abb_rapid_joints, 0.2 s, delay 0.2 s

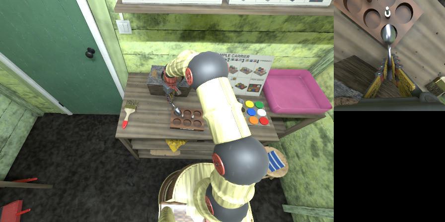R joints -17 24 41 73 -1 43 -20, 622 184 880, -2 -2 -100, -61 79 0, 10. Torso joints 244. Base. Head 2 60. Camera 46 196 1718, 50 1 -86, 3 -100 0
MoveAbsJ [-17.4,23.9,40.7,73.0,-0.8,43.5,-19.7], vmax, fine, tool0;
g_MoveTo 10.1;
Set_torso [243.6];
Set_base [0.0,0.0,0.0];
Set_head [1.7,59.6];

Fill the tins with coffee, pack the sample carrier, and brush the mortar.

MoveAbsJ [-20.3,36.3,32.3,61.8,-5.6,65.6,-14.4], vmax, fine, tool0;
g_MoveTo 0.0;
